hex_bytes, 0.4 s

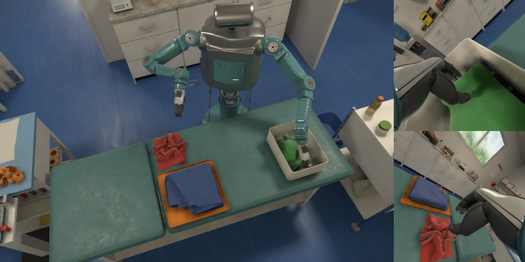R -182 1270 957, -6 95 -29, -21 -30 -93, 40, tips 15 20 124, 21 74 125, 4 75 125. L 511 1482 712, 1 100 -3, -29 3 96, 41, tips 15 -19 124, 21 -75 125, 4 -75 125. Base. Camera 2253, -6 84 54, 100 7 0

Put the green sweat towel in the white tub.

80080080080080080095C8008008008008008008008008007F88027CB9B37FC7FD7F07FE8258008007E28007FF7D8801800800800
